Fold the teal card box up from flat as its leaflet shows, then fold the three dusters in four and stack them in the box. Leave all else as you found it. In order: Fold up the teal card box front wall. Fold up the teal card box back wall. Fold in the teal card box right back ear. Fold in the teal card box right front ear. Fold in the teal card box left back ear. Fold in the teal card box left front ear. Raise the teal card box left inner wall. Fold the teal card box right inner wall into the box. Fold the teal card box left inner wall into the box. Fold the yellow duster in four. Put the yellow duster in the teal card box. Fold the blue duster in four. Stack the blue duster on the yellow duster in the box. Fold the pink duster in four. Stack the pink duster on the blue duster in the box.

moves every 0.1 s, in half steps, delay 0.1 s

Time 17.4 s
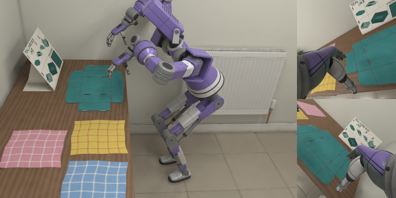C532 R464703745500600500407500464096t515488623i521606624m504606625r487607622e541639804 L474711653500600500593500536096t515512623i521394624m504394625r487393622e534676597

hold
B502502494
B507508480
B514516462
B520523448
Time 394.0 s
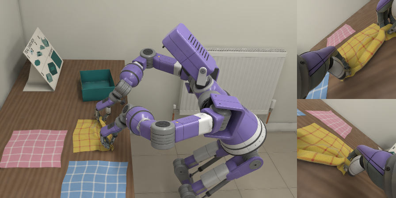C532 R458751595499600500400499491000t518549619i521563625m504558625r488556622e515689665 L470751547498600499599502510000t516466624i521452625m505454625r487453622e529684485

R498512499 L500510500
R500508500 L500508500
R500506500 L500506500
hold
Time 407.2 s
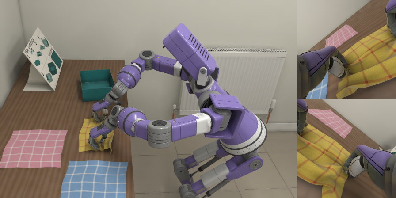C532 R453753595499600500400499491000t514539622i520553625m504553624r488549622e514691663 L458753547499600500600501509000t515458622i519444625m505446623r488447622e526686489

R499488502t504526488i500481492 L500490497t504476488i501519492
R497472500500500503500t504527488 L498472499499500502500r500501499
R497456500501500506500m501493497 L497456500498500506500t502476488m500506497
R496448499500500507500t504528487i500480491m501492497 L497450500498500509500r500501500
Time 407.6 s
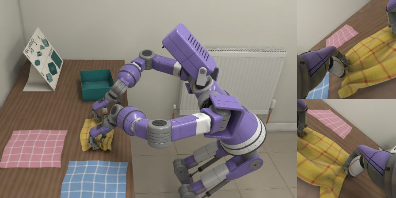C532 R453749595498600500400498491000t514539623i519553625m503551624r488548622e514689664 L457749546499600500600501509000t516457622i523444625m504446623r488449621e527684489

R496450499498500509500i500479491 L493450500500498510500e508476493
R491452498500500510500t504529486e505474504 L491450498500500510500i496519492r500501500e505474496
R490454500500500510500m501492496 L490452500498500509500e504474498
R487452498499500512500i498479491m501492496 L488452499500500510500i499520491
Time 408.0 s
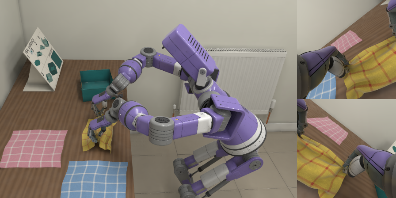C532 R452740595493600500401493491000t515539623i521552626m504550624r488548622e515686665 L456740546493600499599507509000t515456622i521443626m504447623r488450622e528680488

R488456499499500512500t504530486 L488458499499500512500m501506498
R484454498499500512500t504531485i498479490m501492496 L484456498499500512500
R483460500499500512500i497479490m501492496 L481458498499500512500i504522491
R478460499499500512500t504532485m501491496 L478460499498500513500
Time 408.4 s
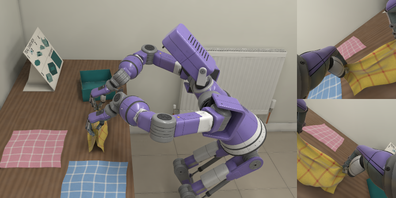C532 R449730595485599499402485491000t515538624i521551626m504549625r488548622e516682665 L453730546485599499598515509000t515456622i516442626m504447623r487450621e529677487

R474460498499500514500e499486494 L475460496498500513500
R470462497499500514500e499484492 L471462496499500514500
R470466497499500512500t504532484m501491495 L470464497500500513500
R474472498498500509500 L473472500500500510500m501507497
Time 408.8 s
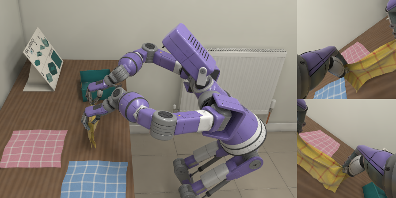C532 R442721594474597498404474491000t516539624i522551626m504549625r488548622e515679663 L447721545474597497596526509000t515456622i517442626m504447624r487450621e529674488

R480480500500500507500 L480480500498500509500
R488490499 L488490499
R496496499500500503500
hold
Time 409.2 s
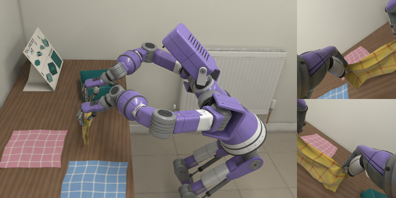C532 R438717594470596498405470491000t516539624i522551626m504549625r488548622e515679663 L443717545470595497595530509000t515456622i517443626m505447624r487450621e528674489

hold
hold
hold
hold
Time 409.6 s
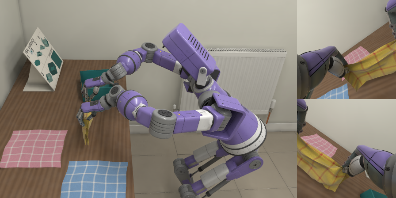C532 R438717594470595498405470491000t516539624i522551626m504549625r488548622e515679663 L443717545470595497595530509000t515456622i517443626m505447624r487450621e528674489

hold
hold
R486504499499500502500 L486504499
R471508496498500503500 L471506496500500503500e490504513
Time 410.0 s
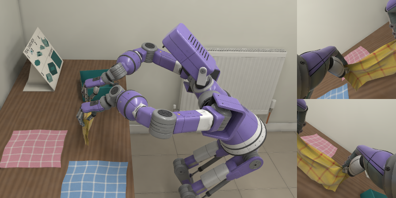C532 R438717594470595498405470491000t516539624i522551626m504549625r488548622e515679662 L443717545470595497595530509000t515456622i517443626m505447624r487450621e528674490

R464516495499500504500 L462514497501500506500e490508513
R466520495500500507500 L467520498500500507500
R487528498500500507500 L486526499500500507500r500501500
R508530499498500506500 L507530500
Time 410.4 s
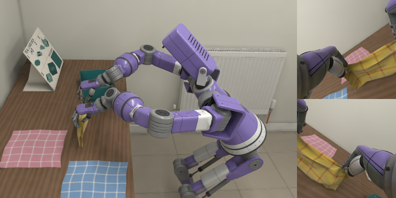C532 R432720593467594497406467491000t516539624i522551626m504549625r488548622e513682660 L436720544467594497594533509000t515456622i517443626m505447624r487450621e526676492

R529536504498500506500e509518522 L529536502499500504500
R538538506e510514523 L538538503499500504500
R542540504499500504500 L542540504499500504500
R540538503 L539538504501500506500
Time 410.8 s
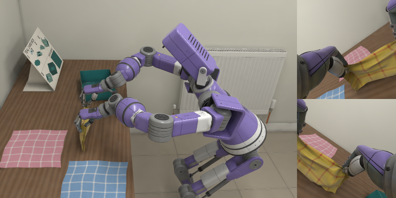C532 R437728593463593496408463492000t516539624i522551626m504549625r488548622e515686664 L441728545463593497593537509000t515456622i517442626m505447624r487451621e527681488

R538534503499500504500 L538534503
R538532503 L538532503499500504500
R539532504500500503500 L540534503e507514488
R539532504500500503500 L540532503500500503500e505510494
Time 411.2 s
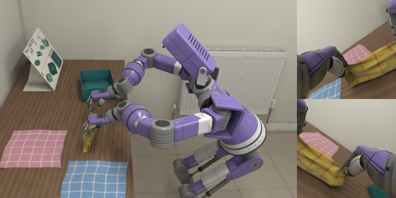C532 R444734594460592496409460492000t516539624i522551626m504549625r488548622e516690667 L448734545460592497591540509000t515456622i517442626m505447624r487451621e529684486

R539532504499500504500 L539530504500500503500
R540532503 L542532504498500503500
R542534504 L542532504499500502500
R540530503e506514509 L540530503
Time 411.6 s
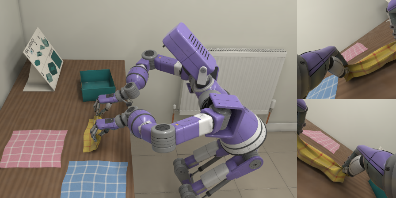C532 R453742595458591495410458492000t516539624i522551626m504549625r488548622e519695671 L458742546458591496590542509000t515456622i517442626m505447624r487451621e530688483

R542530504e506512509 L540530503e502516497
R542528504e506514509 L542530504e504512495
R542524504e508514509 L542522504e502512497
R542520504e507512508 L542520504e503514500
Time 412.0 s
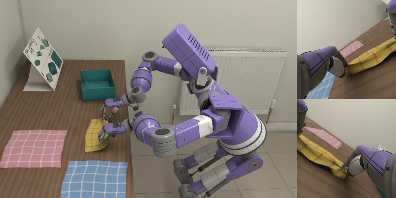C532 R462748596458591495410458492000t516539624i522551626m504549625r488548622e520698673 L467748547458591496590542509000t515456622i517442626m505447624r487451621e531692482

R538514503 L538514503
R529508502 L528508503
R516504502 L514504501
L504502501
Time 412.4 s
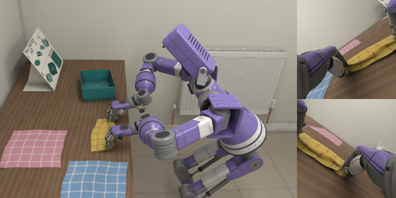C532 R469750596458591495410458492000t516539624i522551626m504549625r488548622e521699674 L474750548458591496590542509000t516456622i517442626m505447624r487451621e532693481

hold
hold
R498498499502500494500t504532485 L500496500499500494500m500506497
R498496499504500488500t502522490i498488494m500497497r499504500 L500494500500500487500t502485493i502516493m500502498r500495501
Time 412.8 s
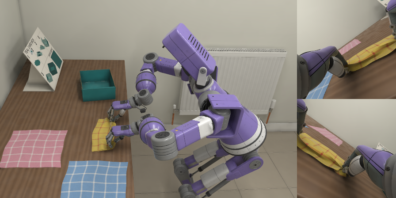C532 R470750596459591496409459492000t516539624i522551626m504549625r488548622e521699674 L474750548459591496591541509000t515456622i517442626m504447624r487451621e532693481

R503494500504500481500t500503498i499505500m500509500r500510500 L503494500500500480500t500503500i503500499m500493501r500489500
R509496502502500477500t499489500i499513500m500513500r499521502 L507496500502500477500t499516502i503491499m500487501r500485501
R516496502502498477500t499485501i499515500m501513500r500516500 L516496502502500477500t499519503i502490500m500487502r500490499e502476497
R520498503502498481500t500485501i499512499m500511500 L520498503503500480500i501491500r500492500
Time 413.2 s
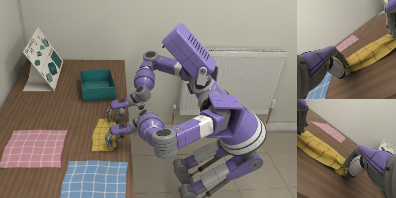C532 R472750597474596498404473491015t515532624i521563626m504562625r487566623e521696674 L476750548474596497596526509018t515468623i521436625m504435625r487437622e532689481

R526496502501500486500t500493500i500505499e502486504 L525498504501500486500t500506501
R526494502500500490500t500499500e504488505 L526494502500500490500t500501500r500497500
R522492501500500493500i500499500e502488501 L523492502i500501500
R519490502 L519490502501500496500
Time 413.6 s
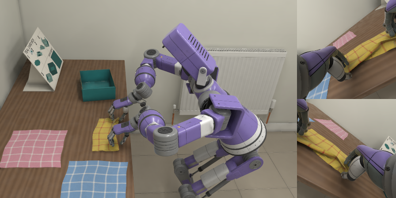C532 R477749597481598498402481490027t515525624i521568625m504568625r487568622e521694675 L481749549481598498598519509027t515474624i521432625m504432626r487433622e532687481

R514488501501500496500m500499500 L513488500501500496500
R509484502 L508484499
R504482501 L506482499500500497500
R504480501501500498500 L505480496
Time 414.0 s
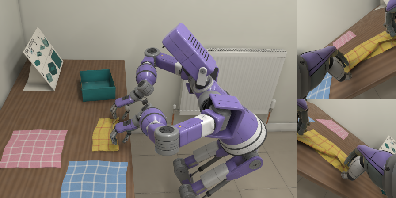C532 R479746597483599499402483490026t515526624i521567625m504567625r487568622e522691675 L484745549483599498598517509027t515474624i521433625m504432626r487432621e533685480

R504478501 L505478496500500497500i500499500
R503474500500500497500 L504474495
R502470501 L502470494501500498500
R500470500500500497500 L503470492501500498500e512476491
